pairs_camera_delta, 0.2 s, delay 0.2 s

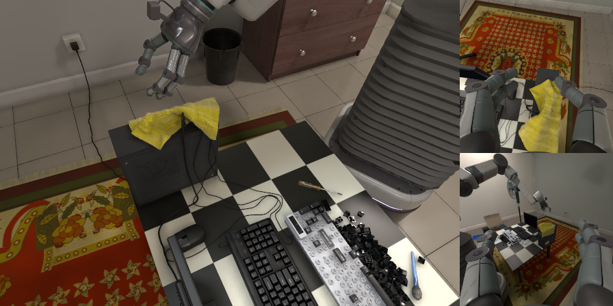R 195 -839 886, -28 80 -54, -96 -27 11, 126, tips 0 -75 146, 12 74 147, -12 74 147. L -160 -147 585, -62 72 32, -53 -68 50, 60, tips 0 39 146, 12 -38 147, -12 -38 147. Camera 839, 5 -60 -80

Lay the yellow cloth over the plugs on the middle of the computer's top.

R: position x=-1 y=+0 z=+0 | L: position x=-28 y=+25 z=+65 rotation rx=-1.8 ry=+5.8 rz=+1.8 grip=+1 thumb thumb_x=+0 thumb_y=+0 thumb_z=+0 index index_x=+0 index_y=+0 index_z=+0 middle middle_x=+0 middle_y=+0 middle_z=+0
